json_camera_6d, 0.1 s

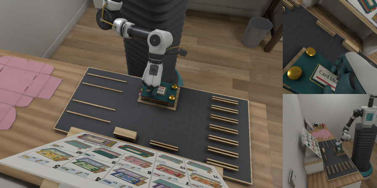R 66 -18 800, 6 53 84, -27 82 -50, 19, tips 16 22 107, 17 68 108, 6 44 64, -10 42 57, -22 41 52. Base. Camera 725, -3 -53 -85
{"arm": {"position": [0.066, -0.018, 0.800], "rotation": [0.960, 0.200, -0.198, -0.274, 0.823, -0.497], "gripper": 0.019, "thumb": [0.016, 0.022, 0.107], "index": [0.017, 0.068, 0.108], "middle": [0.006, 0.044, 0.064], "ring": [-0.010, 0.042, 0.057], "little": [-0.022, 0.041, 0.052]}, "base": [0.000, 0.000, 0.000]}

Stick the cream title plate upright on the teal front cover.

{"arm": {"position": [0.066, -0.016, 0.802], "rotation": [0.957, 0.205, -0.205, -0.282, 0.823, -0.493], "gripper": 0.004, "thumb": [0.015, 0.024, 0.106], "index": [0.018, 0.062, 0.106], "middle": [0.006, 0.045, 0.064], "ring": [-0.010, 0.042, 0.057], "little": [-0.021, 0.040, 0.053]}, "base": [0.000, 0.000, 0.000]}
